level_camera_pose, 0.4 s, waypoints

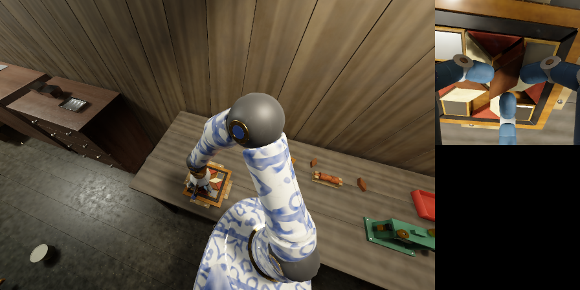R -76 735 256, -1 100 1, -74 -1 67, 29, tips 0 -23 133, 18 11 133, -19 11 132. Base. Camera 1582, 0 83 56, 100 0 0
R481684314499600501426499567029t500500500i500500500m500500500 B500500500

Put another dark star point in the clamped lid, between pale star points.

R481688314499600501426499567025t500502499i499498499m501498499
